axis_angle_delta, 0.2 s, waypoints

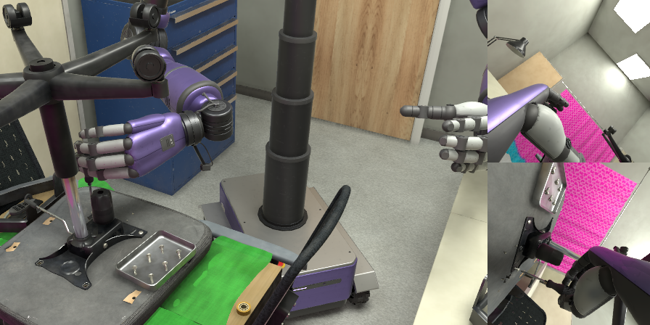R 444 -720 912, -45 -88 -19, 88 -47 10, 26, tips 27 55 217, 37 106 219, 7 109 219, -21 104 212, -48 107 191. L 754 12 1080, -18 -98 10, -96 15 -24, 168, tips 26 18 216, 37 -182 218, 7 -183 219, -22 -184 213, -49 -181 180. Camera 1647 -705 1605, -81 26 -52, 29 96 2

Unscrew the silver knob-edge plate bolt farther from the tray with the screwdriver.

right position: -0.1 0.0 0.1; rotation: -0.18 0.18 -0.97 0.1; gripper: 1.2; thumb: 0.2 2.8 -0.9; index: -0.1 -1.9 -0.7; middle: -0.1 -0.5 -0.1; ring: 0.0 -0.3 -0.1; little: 0.0 0.1 0.0
left position: 0.0 0.0 0.0; rotation: -0.15 -0.87 0.47 0.1
